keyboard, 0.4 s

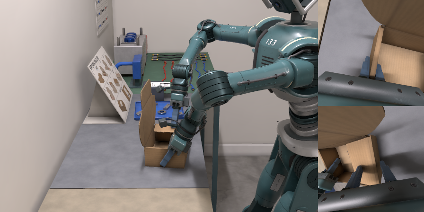R 49 649 1594, -16 93 -34, 11 36 93, 49. L 7 705 1388, -51 85 7, 14 0 99, 9. Base. Camera 727, -1 34 94, 100 2 0

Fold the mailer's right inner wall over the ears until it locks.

R> a1 f23 s6 i12 e1 l1 x12 L> x9
